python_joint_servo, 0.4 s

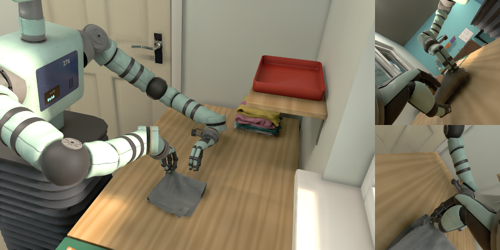R joints 81 38 -90 103 69 -39 19, 444 37 59, 17 -1 -99, 12 99 2, 0, tips 14 36 103, 18 46 105, 4 44 104. L joints 45 32 -33 60 149 -86 -72, 514 91 48, -3 -63 -77, 8 77 -63, 43, tips 12 -12 104, 18 -67 105, 3 -67 105. Torso joints 230. Base. Camera 727 -720 723, -25 82 -52, 95 30 2
right.servo_j([1.421, 0.659, -1.576, 1.790, 1.207, -0.677, 0.328])
right.gripper.move(0.000)
right.move_thumb(0.014, 0.036, 0.103)
right.move_index(0.018, 0.046, 0.105)
right.move_middle(0.004, 0.044, 0.104)
left.servo_j([0.782, 0.553, -0.583, 1.045, 2.601, -1.497, -1.257])
left.gripper.move(0.043)
left.move_thumb(0.012, -0.012, 0.104)
left.move_index(0.018, -0.067, 0.105)
left.move_middle(0.003, -0.067, 0.105)
torso.move(0.230)
base.move(0.000, 0.000, 0.000)

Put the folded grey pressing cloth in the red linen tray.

right.servo_j([1.421, 0.658, -1.576, 1.790, 1.206, -0.677, 0.329])
right.move_thumb(0.014, 0.050, 0.097)
right.move_index(0.017, 0.035, 0.101)
right.move_middle(0.004, 0.040, 0.102)
left.servo_j([0.773, 0.452, -0.510, 0.959, 2.609, -1.569, -1.254])
left.gripper.move(0.052)
left.move_thumb(0.013, -0.007, 0.104)
left.move_index(0.018, -0.072, 0.105)
left.move_middle(0.003, -0.071, 0.105)
